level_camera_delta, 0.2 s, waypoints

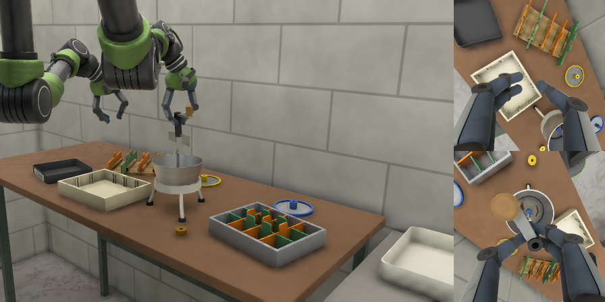R -130 221 1206, -3 100 -1, -94 -4 -33, 6, tips 0 -9 144, 12 14 146, -12 13 146. L -366 244 1364, 7 92 37, 95 -18 26, 21, tips 0 20 145, 12 -19 146, -12 -19 146. Base. Camera 497, 1 25 97, 100 -3 0

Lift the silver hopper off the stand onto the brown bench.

R512497472500500500494t500529481i500475487m500474487 L509503492500500501499t500499500i500500500m500500500 B500500500
